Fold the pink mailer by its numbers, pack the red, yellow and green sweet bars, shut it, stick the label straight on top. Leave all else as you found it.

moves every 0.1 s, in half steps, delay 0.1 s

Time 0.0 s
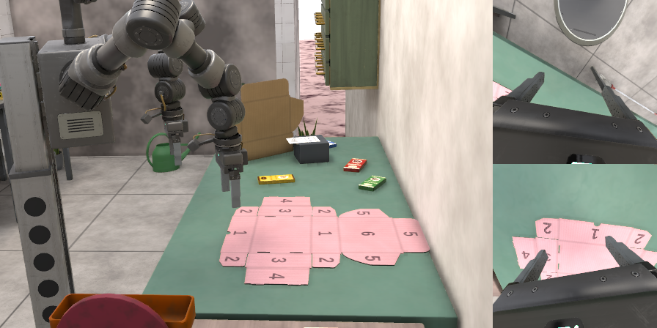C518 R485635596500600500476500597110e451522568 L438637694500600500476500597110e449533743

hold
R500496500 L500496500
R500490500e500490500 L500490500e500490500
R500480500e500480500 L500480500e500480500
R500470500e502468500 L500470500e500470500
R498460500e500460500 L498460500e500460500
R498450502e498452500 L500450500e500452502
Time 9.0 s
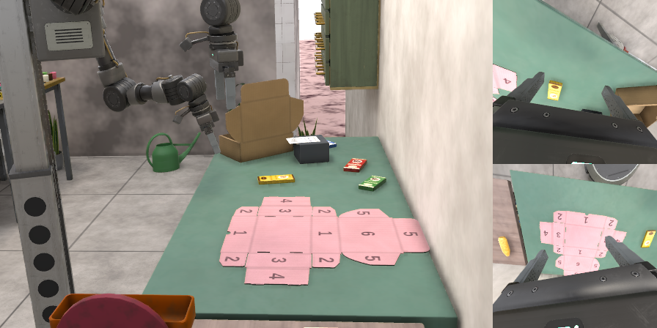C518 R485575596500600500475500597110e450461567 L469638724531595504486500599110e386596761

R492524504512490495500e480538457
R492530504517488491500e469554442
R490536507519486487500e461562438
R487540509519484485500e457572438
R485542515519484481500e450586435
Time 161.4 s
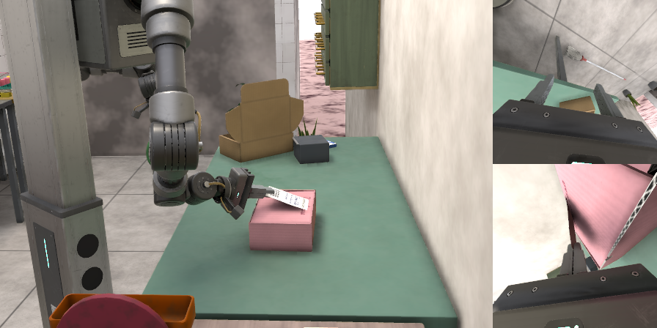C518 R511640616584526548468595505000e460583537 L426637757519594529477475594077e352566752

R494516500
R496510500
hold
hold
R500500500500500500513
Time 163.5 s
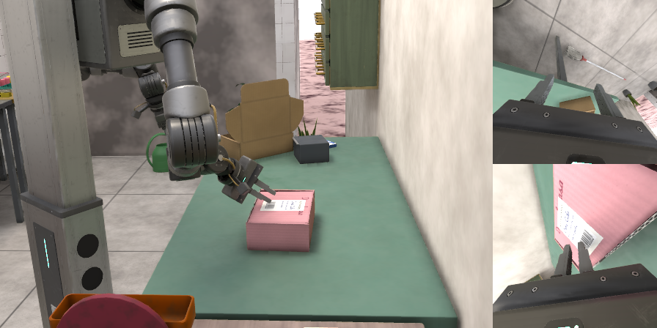C518 R511643618569562538446579470013e470580534 L426637757519594529477475594077e352566752

R502516500
hold
R500496500
R506488498
R536486494
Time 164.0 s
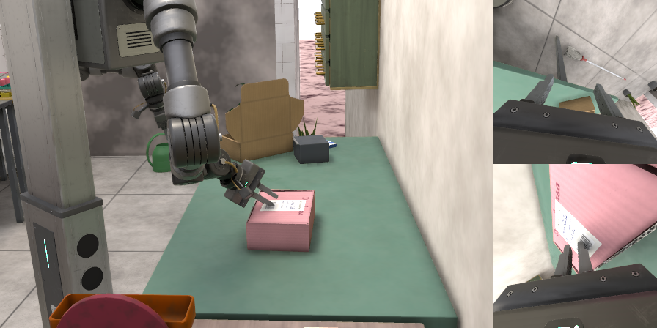C518 R512645617569561538446579471013e471580534 L426637757519594529477475594077e352566752

R565492490
R557506491
R524518497
R502516500
R496506500
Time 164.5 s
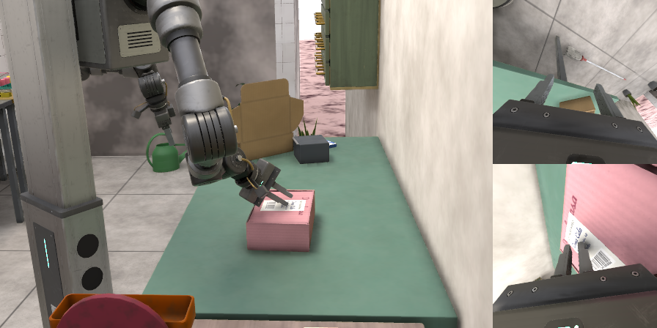C518 R522645616569561538446579471013e478577533 L426637757519594529477475594077e352566752

R496496500
R502486498
R534486494
R565494492
R556506493
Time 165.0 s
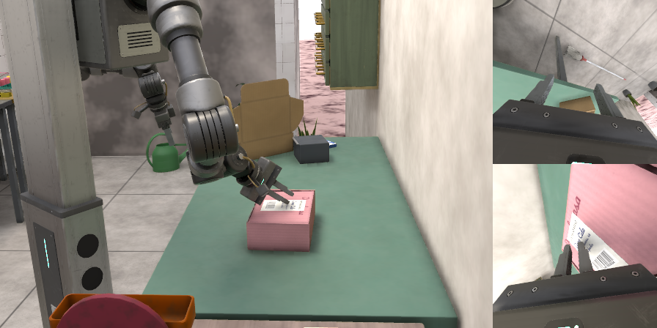C518 R524643615569562538446579471013e480576532 L426637757519594529477475594077e352566752

R526516495
R502514500
hold
R498496500
R496484500
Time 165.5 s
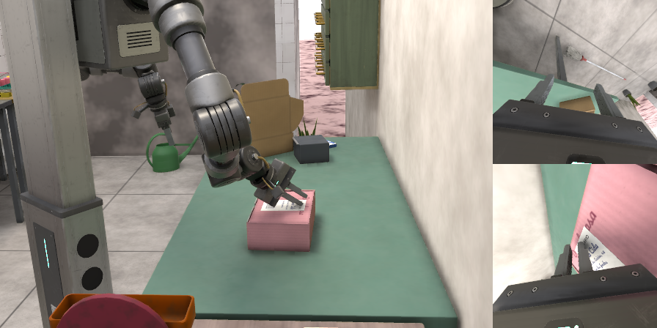C518 R531645614570561538446579471013e485574532 L426637757519594529477475594077e352566752

R492468500e509488490
R488458501
R490468501
hold
hold
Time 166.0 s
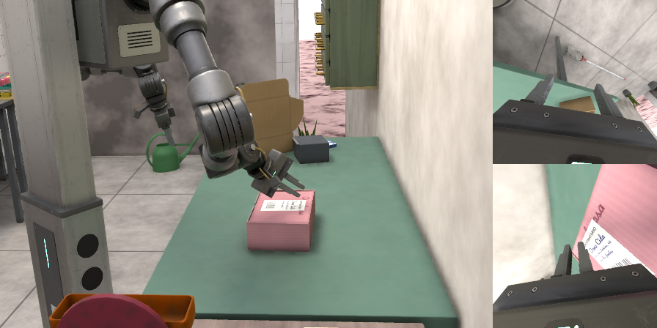C518 R530638615569562538446579471013e486571530 L426637757519594529477475594077e352566752

hold
hold
R488490493500500500532
R475478485
R454460471
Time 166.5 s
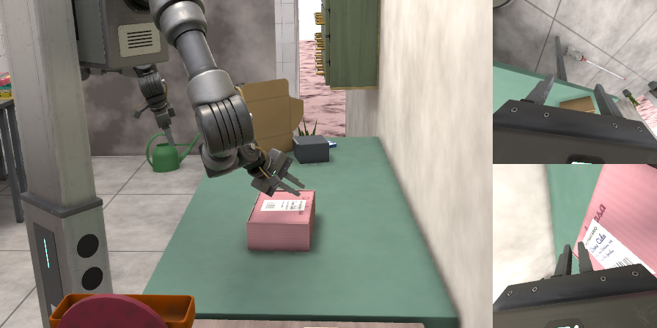C518 R529638614569562538446579471013e486571530 L426637757519594529477475594077e352566752

R440446463
R432438456
R432438456
R446452467
R463468476
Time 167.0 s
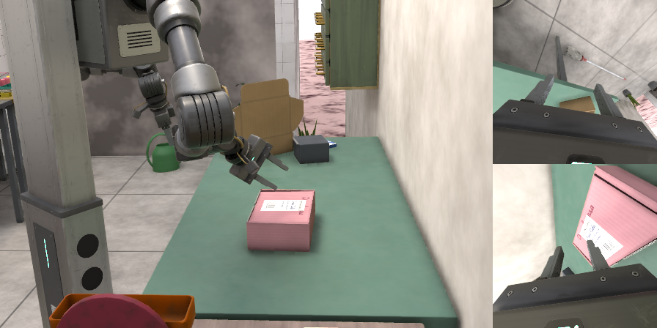C518 R515625605569562538446578470045e477566521 L426637757519594529477475594077e352566752

R483484489
hold
hold
hold
hold
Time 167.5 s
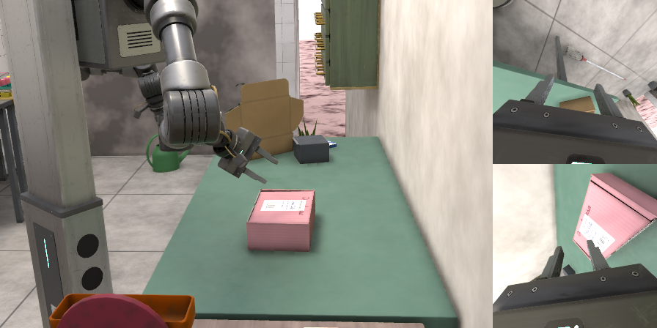C518 R510621602569562538446579471045e472564518 L426637757519594529477475594077e352566752

hold
hold
hold
hold
hold
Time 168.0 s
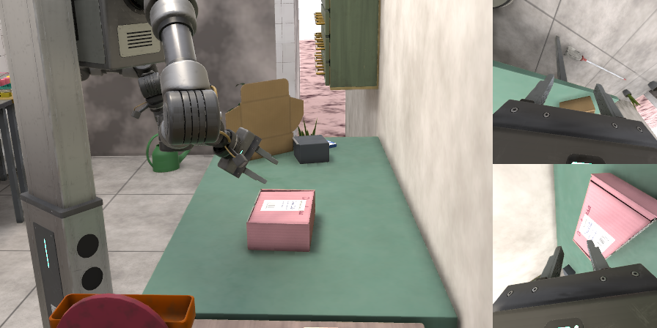C518 R510621602569562538446579471045e472564518 L426637757519594529477475594077e352566752

hold
hold
hold
hold
hold
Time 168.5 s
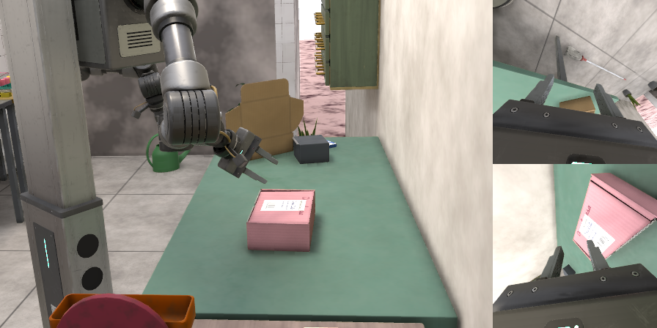C518 R510621602569562538446579471045e472564518 L426637757519594529477475594077e352566752

done
